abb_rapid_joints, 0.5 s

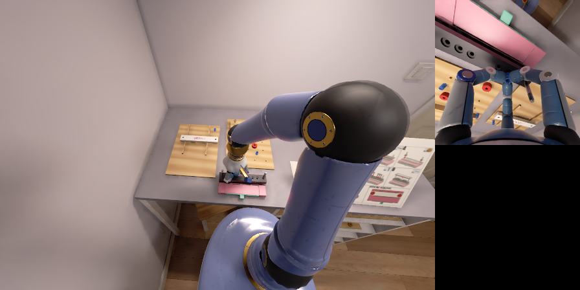R joints -1 13 22 134 -7 35 -62, 356 118 71, 0 1 -100, -1 100 1, 7, tips 0 -11 132, 10 6 132, -10 6 132. Torso joints 596. Base. Head 5 52. Camera 15 157 704, 62 5 -78, 8 -100 0
MoveAbsJ [-0.6,12.7,22.4,133.6,-7.5,34.7,-61.9], vmax, fine, tool0;
g_MoveTo 6.9;
Set_thumb [0.0,-10.7,131.9];
Set_index [10.3,5.7,132.1];
Set_middle [-10.3,5.9,131.6];
Set_torso [595.8];
Set_base [0.0,0.0,0.0];
Set_head [4.5,51.7];

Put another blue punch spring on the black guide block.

MoveAbsJ [-1.2,14.4,21.8,134.2,-8.9,32.4,-60.7], vmax, fine, tool0;
g_MoveTo 0.0;
Set_thumb [0.0,-7.5,129.6];
Set_index [4.9,3.3,128.7];
Set_middle [-5.7,3.4,128.4];
Set_head [4.5,51.6];
